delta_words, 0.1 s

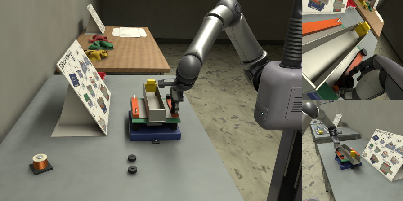R 98 411 938, 0 100 0, -14 0 99, 19, tips 12 17 105, 13 62 106, 5 36 62, -8 34 55. Base. Camera 522, 1 38 92, 100 -4 0

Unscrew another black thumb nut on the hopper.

R left 1 ccw 2 close 8t500506500i499494500m500500499r500500500 B500500500
